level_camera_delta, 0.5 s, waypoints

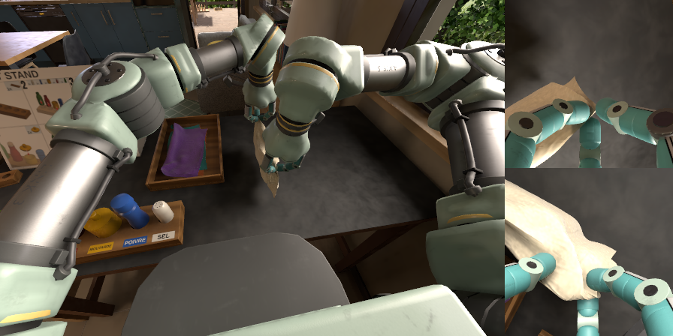R 57 334 303, -8 97 21, 16 22 -96, 21, tips 0 -39 147, 8 2 145, -8 3 146. L 18 334 519, 0 94 34, -19 -34 92, 6, tips 0 15 147, 8 -4 146, -8 -3 146. Base. Head -10 48. Camera 479, 0 75 66, 100 0 0

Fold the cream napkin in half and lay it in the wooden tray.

R490472512501500503485t500500500i497500499m504499498 L491472513505501499494t500499500i495501498m503501499 B500500500 E500500
